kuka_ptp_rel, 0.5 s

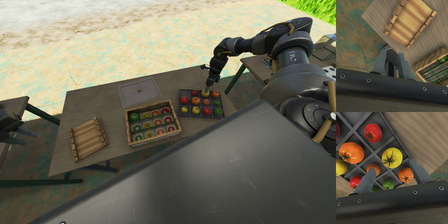R joints 92 60 -125 80 -57 6 -102, 480 -553 100, 0 0 -100, 56 -83 0, 76. L joints 123 51 -124 117 -74 15 -5, 460 370 308, 0 0 -100, 40 -92 0, 26. Torso joints 853. Base. Head -28 59. Camera 110 -31 712, 45 -23 -86, -46 -89 0

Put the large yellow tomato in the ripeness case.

R: PTP_REL {A1 -6.83, A2 -2.65, A3 0.28, A4 -4.86, A5 5.67, A6 0.25, A7 -0.62}
L: PTP_REL {A1 0.02, A2 0.08, A3 -0.01, A4 0.07, A5 0.00, A6 -0.03, A7 0.00}
